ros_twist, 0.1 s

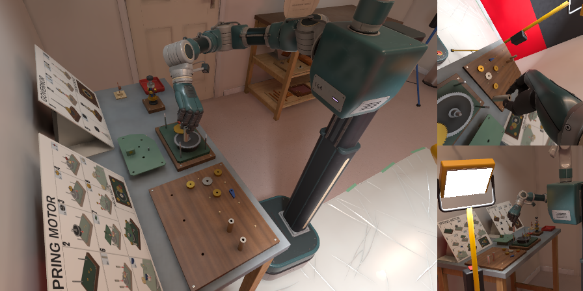R 509 -103 170, 31 10 -95, -31 95 0, 3, tips 16 34 124, 17 58 125, 7 45 63, -10 43 56, -22 42 51. Base. Camera 658 471 671, -30 -65 -70, -93 36 7

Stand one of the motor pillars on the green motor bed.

twist: {linear: {x: 0.037, y: -0.223, z: 0.009}, angular: {x: -0.01, y: -0.04, z: -0.38}}
gripper: {position: 0.000}
thumb: {thumb_x: 0.000, thumb_y: 0.000, thumb_z: 0.000}
index: {index_x: 0.000, index_y: 0.000, index_z: 0.000}
middle: {middle_x: 0.000, middle_y: 0.000, middle_z: 0.000}
ring: {ring_x: 0.000, ring_y: 0.000, ring_z: 0.000}
little: {little_x: 0.000, little_y: 0.000, little_z: 0.000}
cmd_vel: {linear: {x: 0.000, y: 0.000}, angular: {z: 0.00}}
